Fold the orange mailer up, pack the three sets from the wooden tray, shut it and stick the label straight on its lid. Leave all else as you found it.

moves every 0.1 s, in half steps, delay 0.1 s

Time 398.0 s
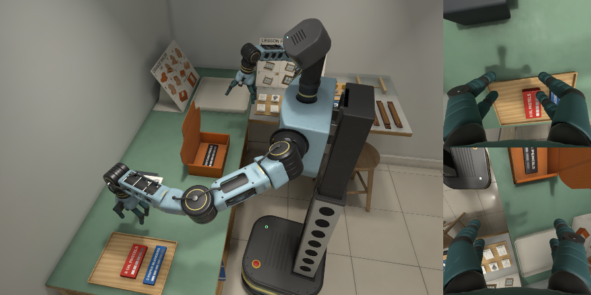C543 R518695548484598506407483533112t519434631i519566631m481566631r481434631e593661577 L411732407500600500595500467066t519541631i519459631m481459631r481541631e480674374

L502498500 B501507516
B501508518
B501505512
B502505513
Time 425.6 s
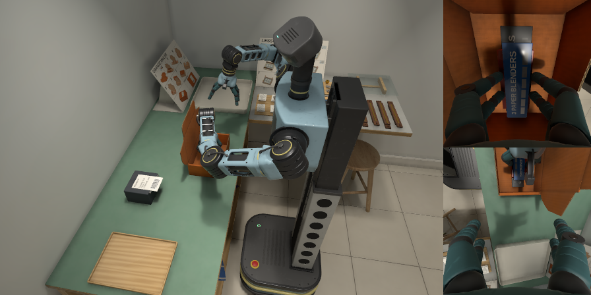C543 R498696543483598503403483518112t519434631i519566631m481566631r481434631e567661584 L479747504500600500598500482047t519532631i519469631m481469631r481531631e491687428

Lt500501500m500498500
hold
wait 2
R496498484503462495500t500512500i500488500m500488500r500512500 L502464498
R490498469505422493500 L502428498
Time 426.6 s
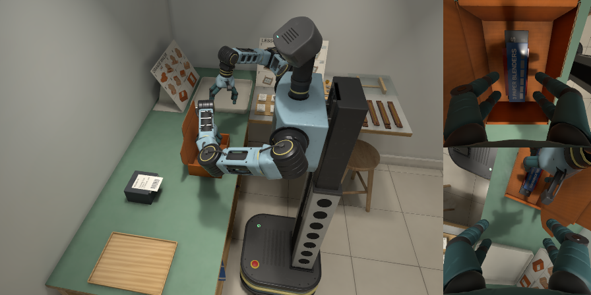C543 R495696538487599499405488470088t519449631i519553632m481552631r481448631e558668583 L479734504500600500598500482054t519535631i519465631m481465631r481535631e489682427

R481498450511374488500t500512500i500489500m500488500r500512500e429486484 L492442414498606500500t500497499i500506499m500506499r500494499e463474422
R481498450509374489500t500512500i500490500m500488500r500511500e431478483 L491450402498620500500t500497500i500504500m500504500r500496500e466474414
R481498452507372493500t500512500i500490500m500488500r500511500e441472484 L490452400498626500500t500497500i500504499m500504499r500496499e469470409
R483498452504372497500t500512500i500489500m500488500r500512500e452474486 L490454400498628498500t500493499i500509498m500510498r500491498
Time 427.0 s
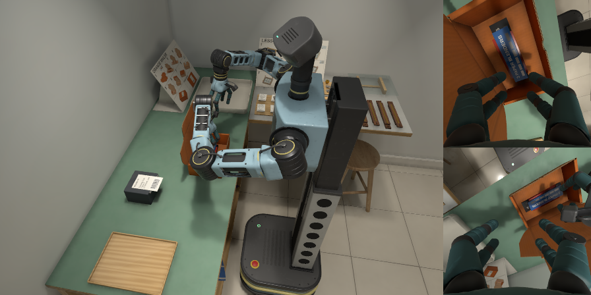C543 R492696531495600498446496416060t519465631i519541632m481538631r481461631e547667581 L477723493499600500579501439034t519525630i519475631m481475631r481525631e483678417

R484498454501374504500t500505500i500489500m500488500r500512500 L490454400498630498500t500499500i500502500m500503500r500498500
R486498454495374511500t500505500i500488500m500495500r500506500 L490454398498630498500i500498501m500498501r500502501
R484498454492374515500i500494500m500495500r500506500 L490454398500628502500
R484498454490374516500t500501499i500498499m500498499r500502499 L490454398503628504500
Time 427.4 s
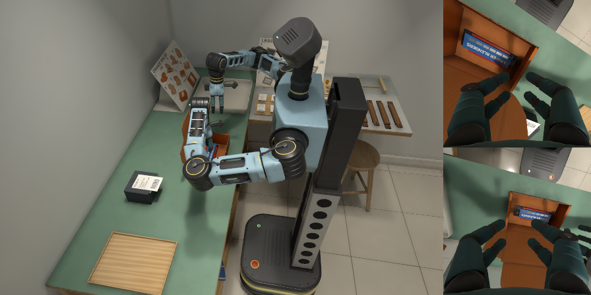C543 R489696524497600497513497401038t519475631i519528632m481526631r481474631e540664579 L475716478499600500521501402026t519522630i519479630m481480630r481521630e479673402

R484498454490374516500t500504499i500493498m500492498r500508498 L490454398507628507500
R484498454490374516500t500501500i500497500m500499500r500501500 L490454398509628509500
R483500452488372516500 L490456398512628511500
R484500456488380516500t500498501 L490456398512628511500
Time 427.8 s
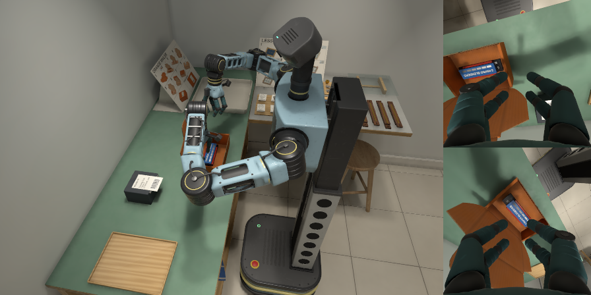C543 R486696516494599488573496432028t519478630i519522631m481521630r481479630e537666577 L473708462497600505453503412029t519523631i519477631m481477631r481523631e480669385

R487500467492412513500t500499500r500499500 L490456398514628510500
R493498481495450509500 L490456398514628510500
L490456398514626510500e560478397
L491456404514620510500
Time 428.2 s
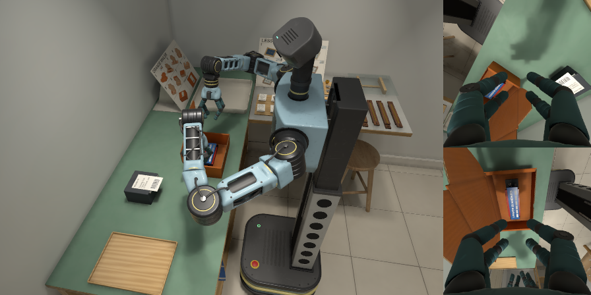C543 R483696511496598480598500479030t519477631i519523632m481523631r481477631e534668575 L471701447499599514407504463029t519523631i519477631m481477631r481523631e486667366

R504500499500498500500 L492468430509588509500
hold
L500492486502522502500
hold
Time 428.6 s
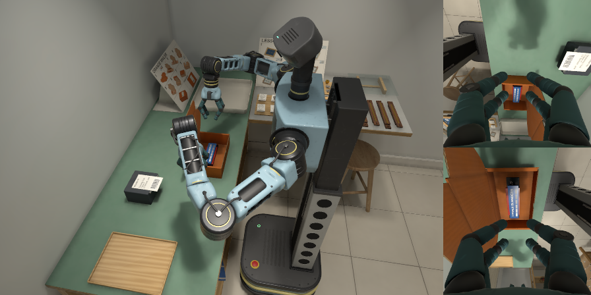C543 R484696510496598480598500482030t519477631i519523632m481523631r481477631e534668575 L470696434503598520401500515029t519523631i519477631m481477631r481523631e494664355

L502498500
R502498500
hold
hold
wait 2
